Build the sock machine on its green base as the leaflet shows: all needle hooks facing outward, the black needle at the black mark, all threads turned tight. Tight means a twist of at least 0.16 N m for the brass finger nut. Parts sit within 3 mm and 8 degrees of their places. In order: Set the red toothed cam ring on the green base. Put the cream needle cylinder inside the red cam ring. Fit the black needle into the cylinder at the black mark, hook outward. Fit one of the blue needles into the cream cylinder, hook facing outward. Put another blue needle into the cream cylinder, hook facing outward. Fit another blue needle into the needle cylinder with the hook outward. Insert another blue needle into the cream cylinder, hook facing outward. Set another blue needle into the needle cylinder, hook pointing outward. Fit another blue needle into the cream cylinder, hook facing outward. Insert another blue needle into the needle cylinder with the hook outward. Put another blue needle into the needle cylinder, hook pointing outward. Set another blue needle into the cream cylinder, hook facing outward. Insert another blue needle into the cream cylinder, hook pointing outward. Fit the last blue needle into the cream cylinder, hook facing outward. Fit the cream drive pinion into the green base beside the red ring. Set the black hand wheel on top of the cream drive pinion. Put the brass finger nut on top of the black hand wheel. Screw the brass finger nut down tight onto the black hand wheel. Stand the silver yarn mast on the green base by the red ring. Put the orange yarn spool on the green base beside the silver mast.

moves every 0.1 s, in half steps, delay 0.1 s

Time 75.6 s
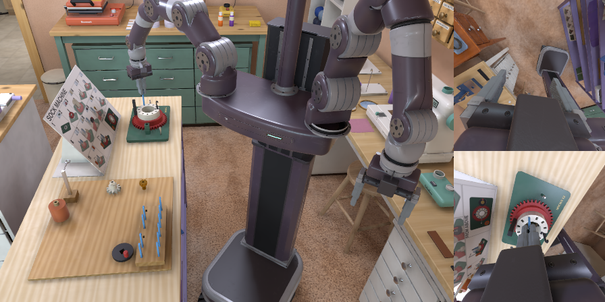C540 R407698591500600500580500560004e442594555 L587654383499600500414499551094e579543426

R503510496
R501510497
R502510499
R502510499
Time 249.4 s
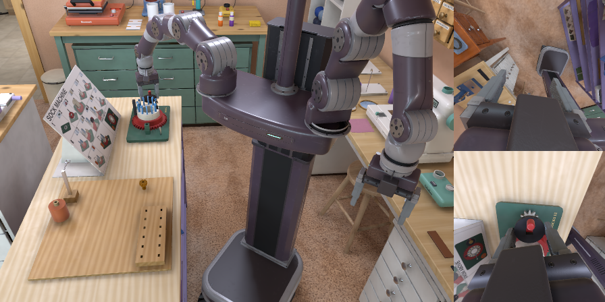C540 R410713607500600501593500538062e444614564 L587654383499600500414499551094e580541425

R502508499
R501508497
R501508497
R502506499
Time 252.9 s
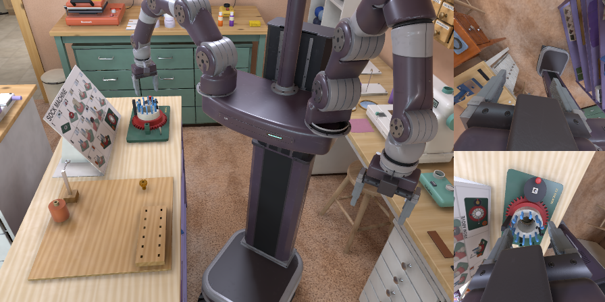C540 R413695586499600502583499555075e445588554 L587654383499600500414499551094e579541425

R520512365497464499467
R520514365496464497500
R521514367496466497500
R521516367497466499500
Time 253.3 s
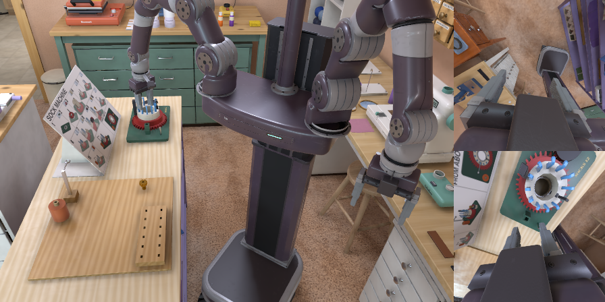C540 R417697558500600501566499575042e443579541 L587654383499600500414499551094e579541425

R521516367498464501500
R520516365497464499500
R520516365497464499500
R521518367497466499500
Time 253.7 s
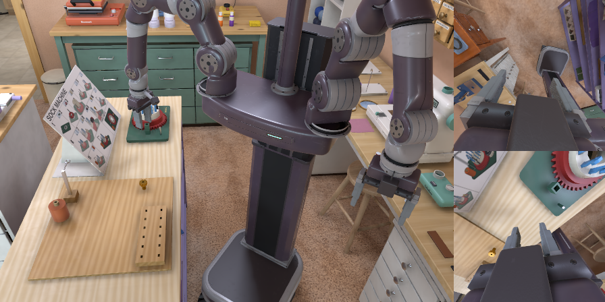C540 R421701530500600501546499589042e439577526 L587654383499600500414499551094e579541425

R522520369497466499500
R522522369497466499500
R520524369500464500500e501522394 Le502500499
R522530369500464500500e509530388
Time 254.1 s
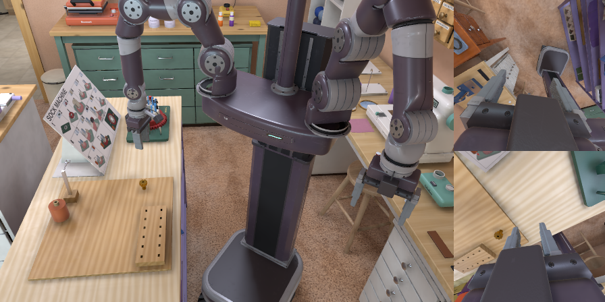C540 R425705503500600500522500598042e435579506 L587654383499600500414499551094e579541425

R519534372500466500500
R518540393500472500500e494538402
R515546421500480500500e488544421
R506542454500488500500e491542451
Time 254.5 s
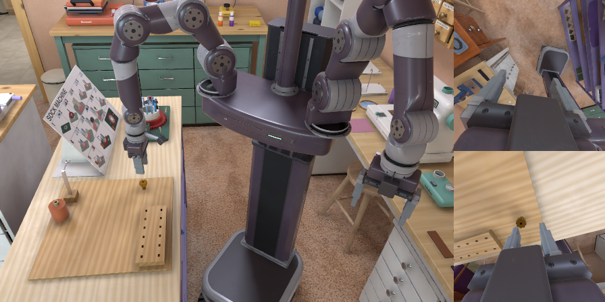C540 R428713479501600500500500600042e435586484 L587654382499600500414499552094e579542425

R500534482e492534479
R499520498e495520494
Re497508499
hold
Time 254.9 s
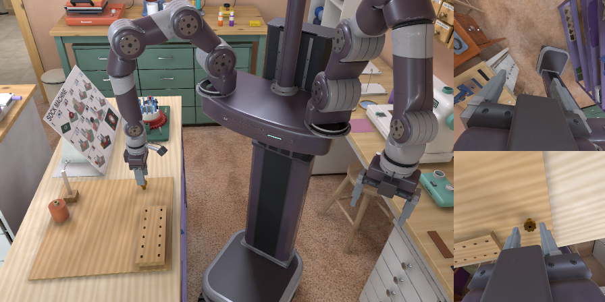C540 R429720475501600501496499600042e433593477 L587654383499600500414499551094e580541425

hold
hold
hold
hold
hold
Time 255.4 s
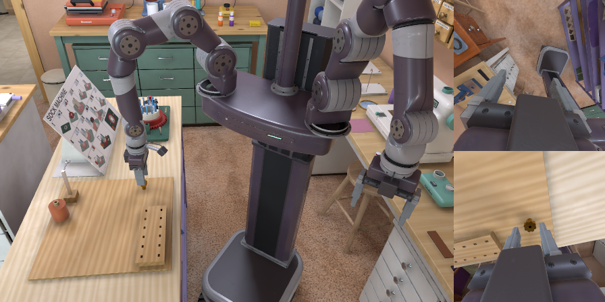C540 R429720475501600500496500600042e433593477 L587654383499600500414499551094e580541425

hold
R502498504
hold
R500500504
hold
R501498502
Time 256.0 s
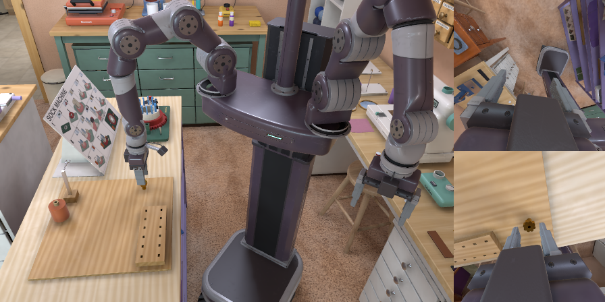C540 R429720475501600500497500600042e433593478 L587654382499600500414499551094e580541425

hold
R500508500
R500524500
R500530500
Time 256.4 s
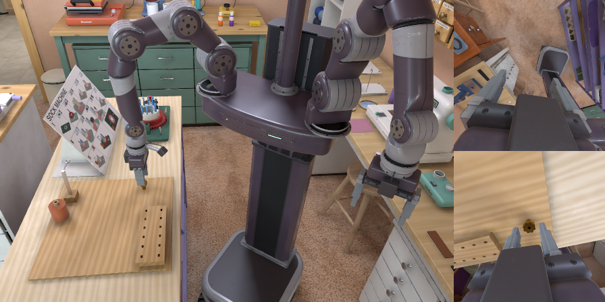C540 R428721475501600500496500600042e433594478 L587654383499600500414499551094e580541425

R501524502
R501516502
R501506502499500503460
R503500501499500503460
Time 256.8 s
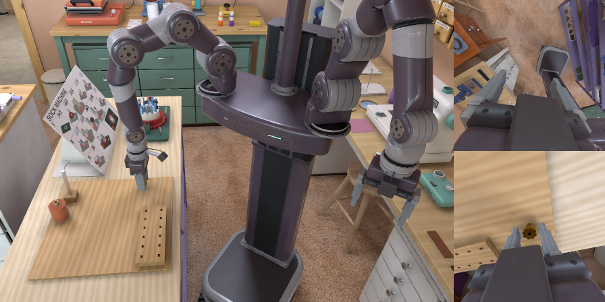C540 R428726475501600500496500600042e431599477 L587654382499600500414499551094e580541425

R503496501500500500460
R501498502500500500490
R499498503500500500490
R501492502500500500490
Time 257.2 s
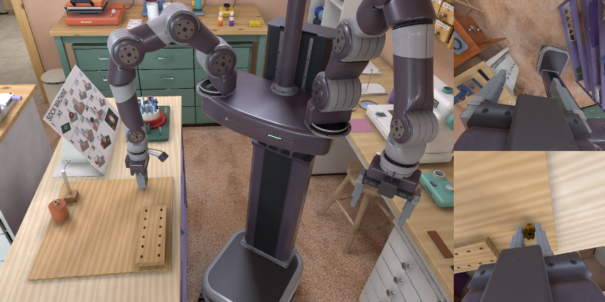C540 R428726475500600500496500600025e431600477 L587654382499600500414499551094e580541425

R501480502
R498462519500498500500
R493446544500496500500
R489440577500492500500
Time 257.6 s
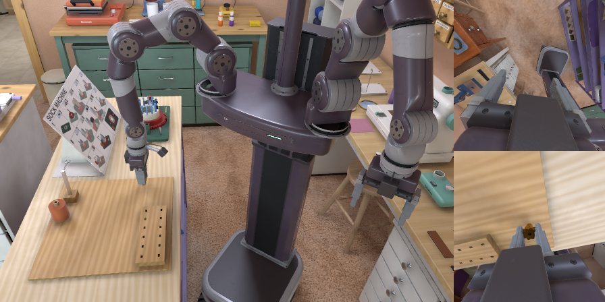C540 R428720478500600500495500600025e432596479 L587654382499600500414499551094e580541425

R486442607500490500500e485444597 Le500500500
R484446624500488500500e481448610 Le498500501
R484452629502486499500e484452613 Le500502500
R482456630504486498500e492458614 Le500502500
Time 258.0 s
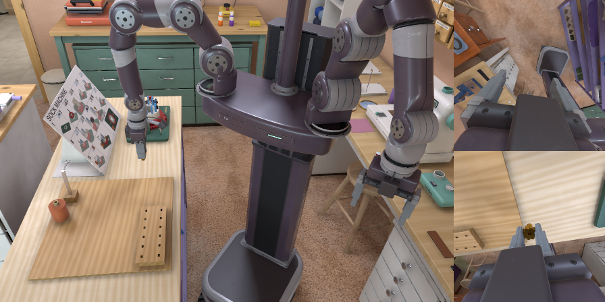C540 R425708500499600499487501599025e430583498 L587654383499600500414499551094e580542425

R482458630502488499500e503462610 Le500502500
R482460630502488499500e520468604
R483460631502486499500
R480458635500486500500
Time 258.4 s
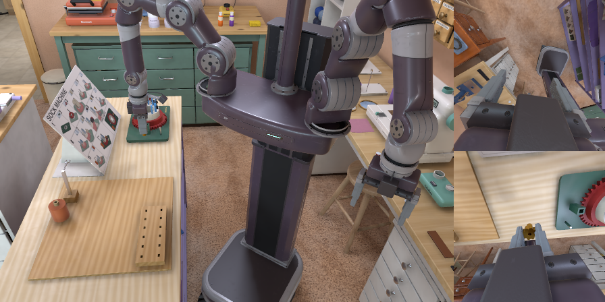C540 R421700527500600500478500598025e430575522 L587654383499600500414499551094e580542425

R482460634500486500500
R483466636503488501500
R483470636504488500500
R481474637504486498500
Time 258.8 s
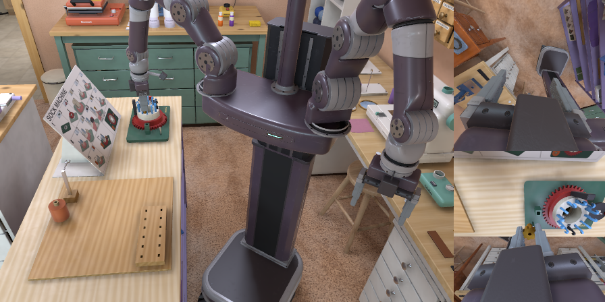C540 R417693555499600499469501595025e439572539 L587654383499600500414499551094e580542425

R480478635502486499500
R481488637502486499500
R483498636503486501500
R484520631503486501500
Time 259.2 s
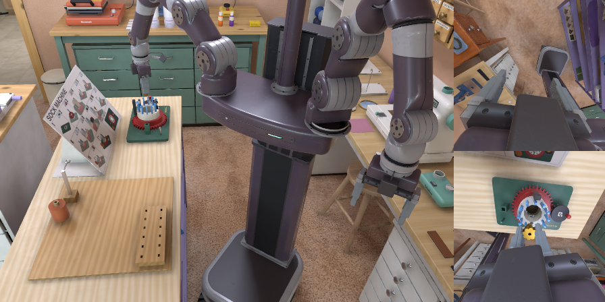C540 R413689583500600499459501591025e443577552 L587654383499600500414499551094e580542425

R484544622503488501500
R488566593503492501500
R493576553503494501500
R497568521
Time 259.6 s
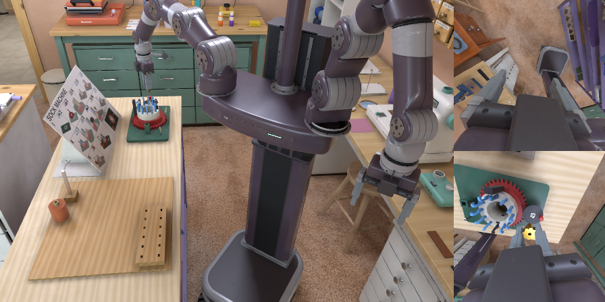C540 R410699606500600499452501588025e444597564 L587654383499600500414499551094e580542425

R500546504
R499522498
hold
hold
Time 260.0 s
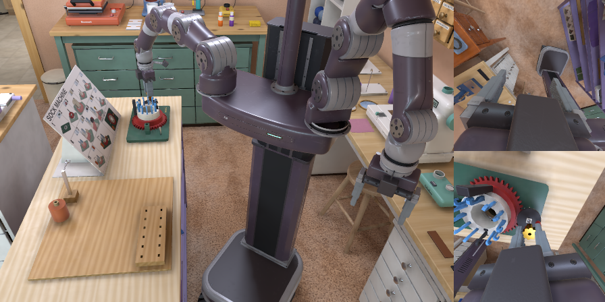C540 R410708607500600500451501587025e443608566 L587654383499600500414499551094e580542425

hold
R502498499
hold
hold
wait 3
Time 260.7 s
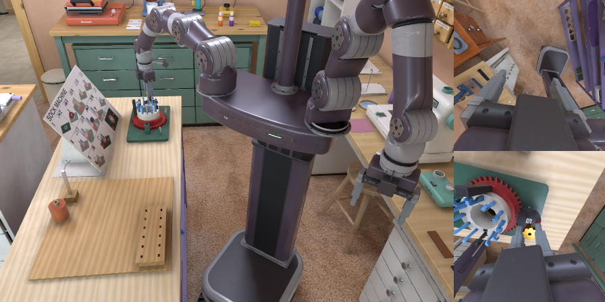C540 R410708608500600500451500587025e443608566 L587654383499600500414499551094e580542425

R500496496
hold
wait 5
R503498496
R503502496501500502500
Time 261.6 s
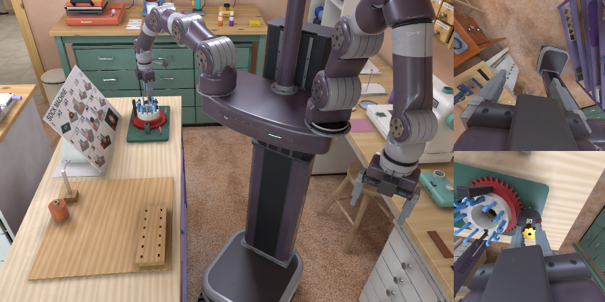C540 R410708607500600500451500587025e443608566 L587654383499600500414499551094e580542425

R501504497
R501506497
R501508497
R502508499
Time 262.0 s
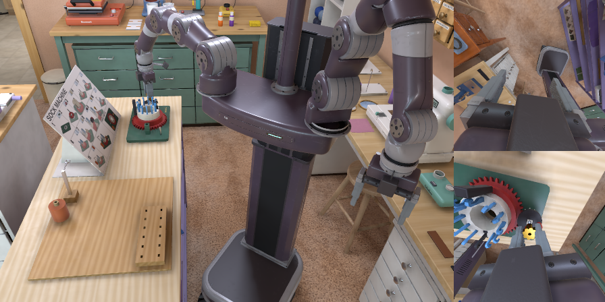C540 R410710607499600500451500587025e443608566 L587654383499600500414499551094e580542425

R502508499
R504510498
R503508496
hold
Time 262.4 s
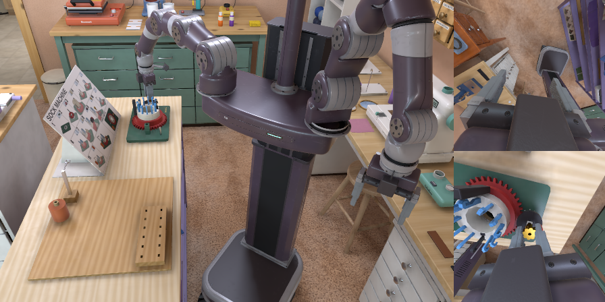C540 R410712607499600500451500587025e443610566 L587654383499600500414499551094e580542425

hold
hold
R503498496498534501500
R503498496498570501500
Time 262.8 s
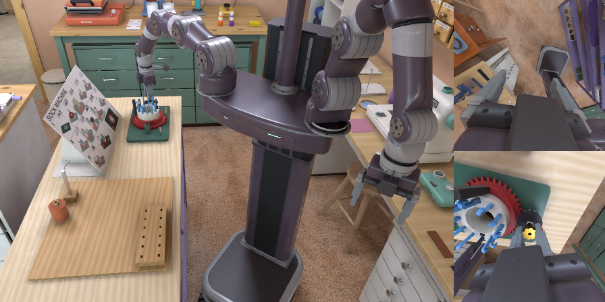C540 R410712607499600500453500589025e443611566 L587654383499600500414499551094e580542425

R503498496498594501500
R503498496498608501500
R503498496498612501500
R503498496498612501500
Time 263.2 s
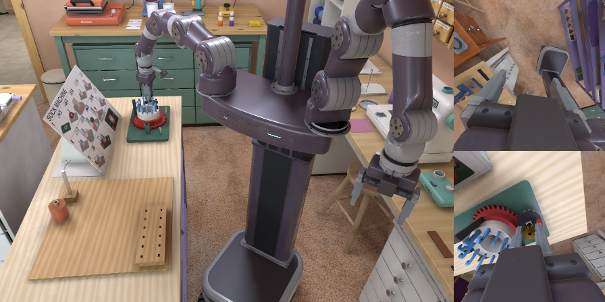C540 R410712607499600500523500597025e443611566 L587654383499600500414499551094e580542425

R503498496498612501500
R503498496496612502500
R502498495497612504500
R502498495497612504500
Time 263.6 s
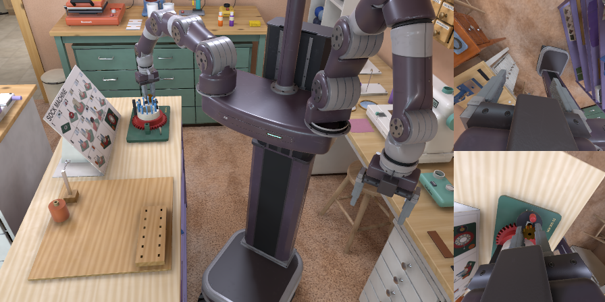C540 R410712607500600500587500550025e443611566 L587654383499600500414499551094e580542425

R502498495497612504500
R502498495496612502500
R500498496497614504500
R500498496499612503500
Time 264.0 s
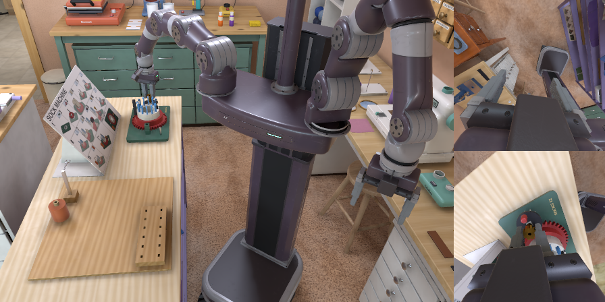C540 R410712607500600500596500471025e443611566 L587654383499600500414499551094e580542425

R500498496499614503500
R500498496499612503500
R500498496499612503500
R500498496499612503500
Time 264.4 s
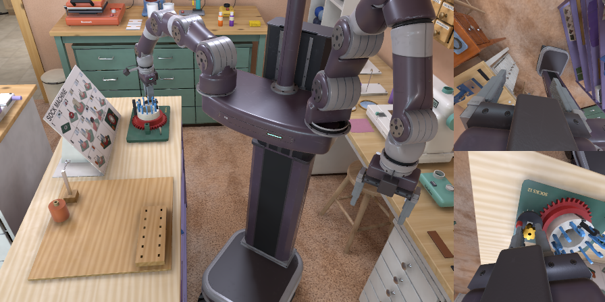C540 R410712607500600500543500410025e443611566 L587654383499600500414499551094e580542425

R500498496499614503500
R500498496499612503500
R500498496499602503500
R501498497499586503500
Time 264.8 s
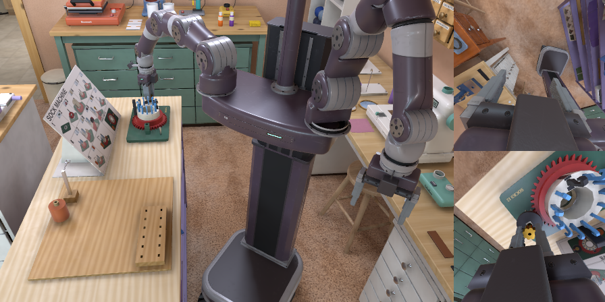C540 R410712607500600500464500407025e444611566 L587654383499600500414499551094e580542425

R501498497499550503500
R501498497499518503500
hold
hold
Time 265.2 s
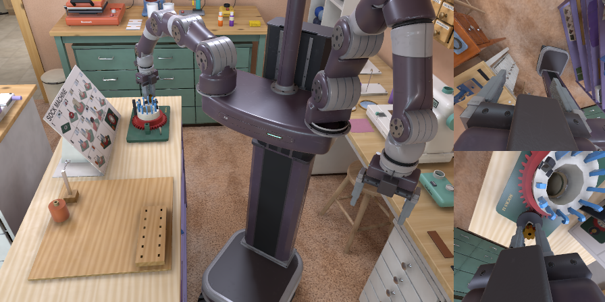C540 R410712607499600500437500422025e444611566 L587654383499600500414499551094e580542425

R501496497498500501511
R501496497498496501500
R499494498499466503500
R499496498501434502500
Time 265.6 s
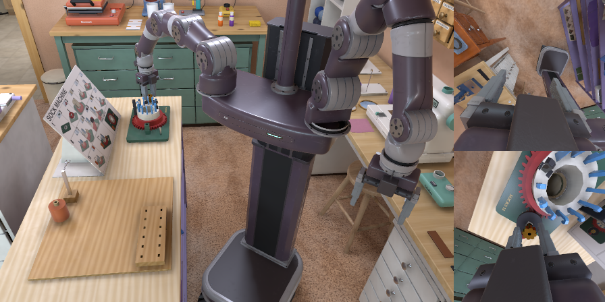C540 R410712607499600499440499420036e444611566 L587654383499600500414499551094e580542425

R501498497503408501500
R502498499502396499500
R502496499500390500500
R501496497500390500500
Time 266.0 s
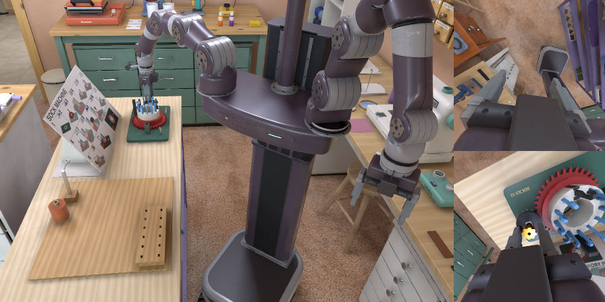C540 R410712607499600500505500400036e444611566 L587654383499600500414499551094e580542425

R501498497501390502500
R502498499503390501500
R502498499502388499500
R501498497502390499500
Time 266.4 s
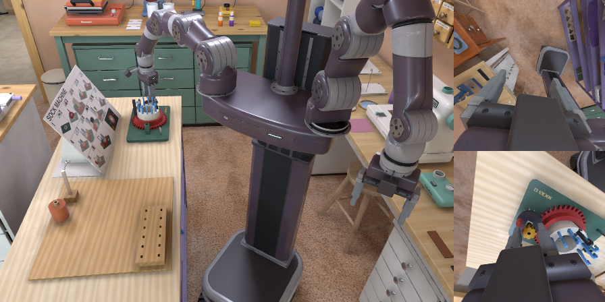C540 R410712607499600500576501435036e444611566 L587654383499600500414499551094e580542425

R501498497500390500500
R502496499500390500500
R502498499502388499500
R501498497502390499500
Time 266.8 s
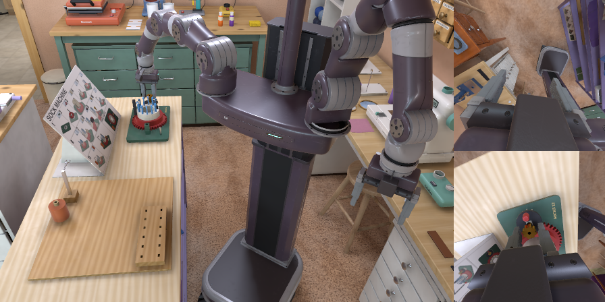C540 R410712607499600499599501511036e444611566 L587654383499600500414499551094e580542425

R501498497502390499500
R501498497500390500500
R502498499500390500500
R502498499503390501500
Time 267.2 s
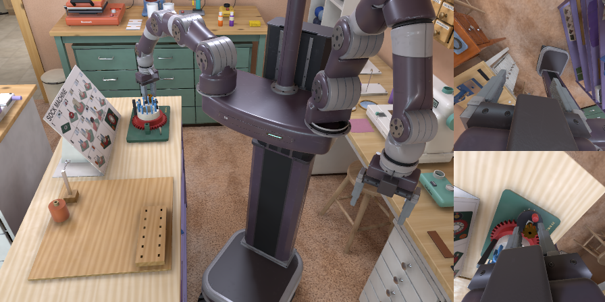C540 R410712607499600499561501579036e444611565 L587654383499600500414499551094e580542425

R500498500503388501500e497492504 Le500502500
R501496497502388499500
R501498497502390499500
R499498498502390499500
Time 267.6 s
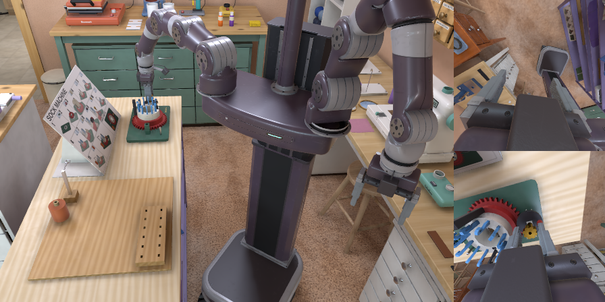C540 R410712607499600500484500599036e443610566 L587654383499600500414499551094e579542425

R501498497502390499500
R502498499500388500500
R502498499501390502500
R502498499503392501500
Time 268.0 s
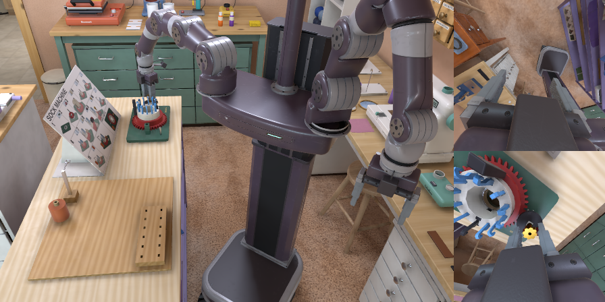C540 R410712607499600499417500556036e443611566 L587654383499600500414499551094e579542425

R503498496502400499500
R501496497502416499500
R499496498500450500500
hold
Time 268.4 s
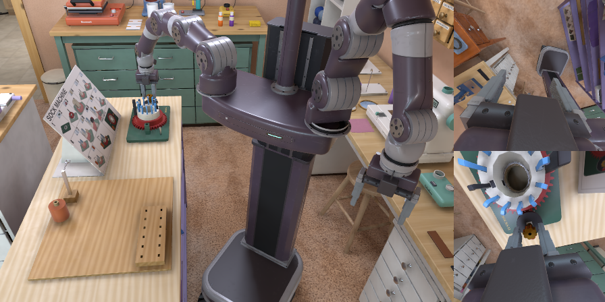C540 R410712607499600500400499493036e443611566 L587654383499600500414499551094e579542425

R502498499
R502498499501500502500
R502498499501500502464
hold
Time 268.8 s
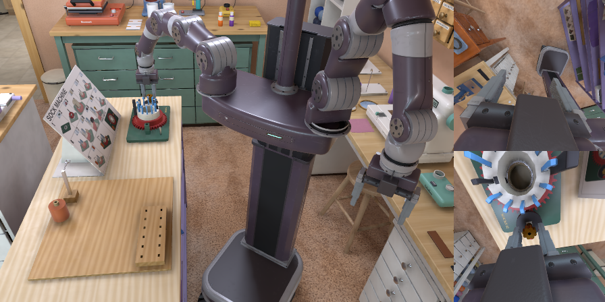C540 R410712607499600500401499489035e444611566 L587654383499600500414499551094e579542425

hold
hold
R501498497500518500500
R501498497500550500500
R501498497500580500500
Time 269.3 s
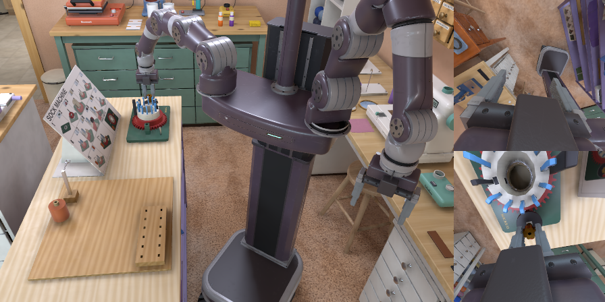C540 R410712607499600500400499494025e444610566 L587654383499600500414499551094e579542425

R501498497497600499500
R501498497497608499500
R501498497498610501500
R501498497498612501500
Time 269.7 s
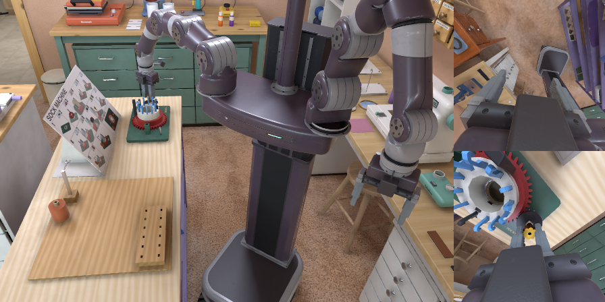C540 R410712607499600500418499558025e443611566 L587654383499600500414499551094e579542425

R503498496498612501500
R503498496498610501500
R503498496496610502500
R503496496496612502500
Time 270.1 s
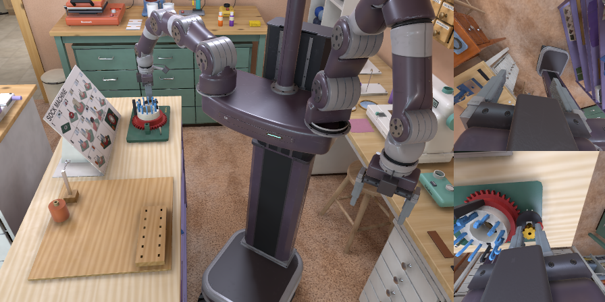C540 R410712607499600501486499599025e443610566 L587654383499600500414499551094e579542425

R503496496496612502500
R503496496496610502500
R503496496496610502500
R503496496496612502500
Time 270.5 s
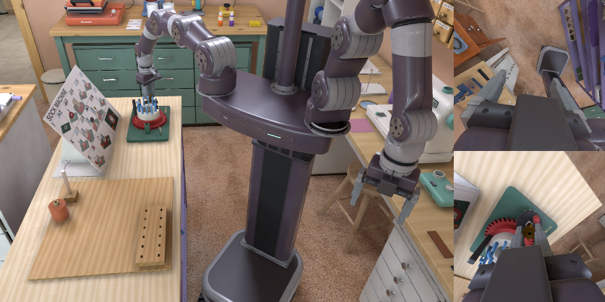C540 R410712607499600500562500578025e443610566 L587654383499600500414499551094e580542425

R502496495496612502500
R502496495496612502500
R502496495497610504500
R502496495499610503500
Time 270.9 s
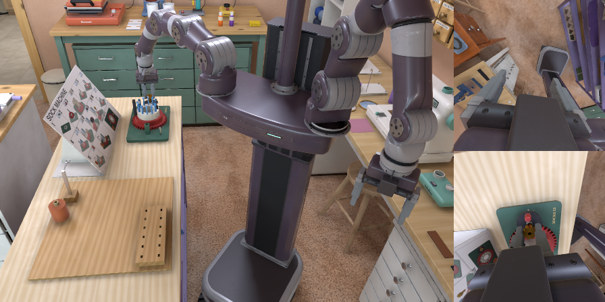C540 R410712607500600500600500508025e443611566 L587654383499600500414499551094e580542425

R500496496499610503500
R500496496499610503500
R500496496499610503500
R500496496499610503500
